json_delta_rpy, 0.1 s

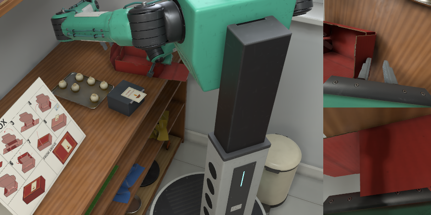R 547 22 838, 53 -40 -75, 60 80 0, 1. L 669 252 906, -22 -29 -93, 54 76 -36, 30. Base. Camera -883 567 1999, 68 -25 -69, -35 -94 -1

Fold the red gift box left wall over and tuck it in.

{"right": {"grip": 0.00}, "left": {"position": {"x": -6.8, "y": -9.7, "z": -1.0}, "rotation": {"roll": -0.9, "pitch": 0.8, "yaw": 0.0}}}
